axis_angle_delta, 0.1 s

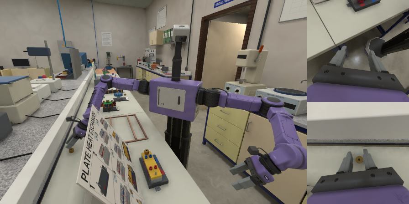R 589 -442 987, 58 -34 -74, -51 -86 0, 34. L 412 415 1032, 11 -67 -74, -99 -15 -1, 67. Base. Camera 957 326 1505, -83 -45 -33, -49 87 2

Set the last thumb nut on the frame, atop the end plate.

right position: 0.0 0.1 -1.8; rotation: -0.12 0.89 0.44 0.1; gripper: 3.8
left position: 0.0 0.0 0.0
base: 0.0 0.0 0.0
